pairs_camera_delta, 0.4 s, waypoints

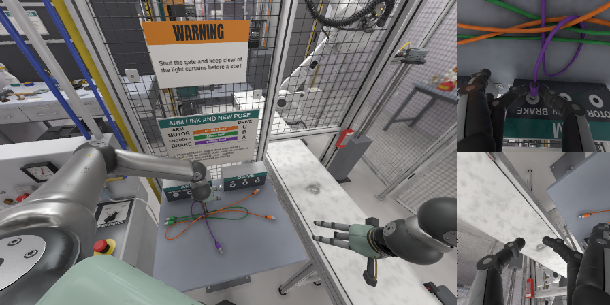R 377 281 516, 13 48 87, -93 -24 27, 29, tips 0 -24 145, 23 98 133, 0 22 147, -23 98 133. L -126 222 828, -10 35 93, -98 12 -15, 11, tips 0 16 144, 23 -77 146, 0 -13 146, -23 -79 145. Base. Head 21 42. Camera 1640, 0 -74 -67

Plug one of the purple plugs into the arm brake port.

R: position x=+0 y=+0 z=+0 grip=-1 thumb thumb_x=+0 thumb_y=+0 thumb_z=+0 index index_x=+0 index_y=+5 index_z=-5 middle middle_x=+0 middle_y=+0 middle_z=+0 ring ring_x=+0 ring_y=+5 ring_z=-5 | L: position x=-1 y=-6 z=+7 rotation rx=+0.4 ry=+0.4 rz=+0.3 grip=-11 thumb thumb_x=+0 thumb_y=-12 thumb_z=-5 index index_x=+0 index_y=+0 index_z=+0 middle middle_x=+0 middle_y=+18 middle_z=-9 | base forward=+0 left=+0 turn_left=+0.0 | head pan=-0.2 tilt=-0.1
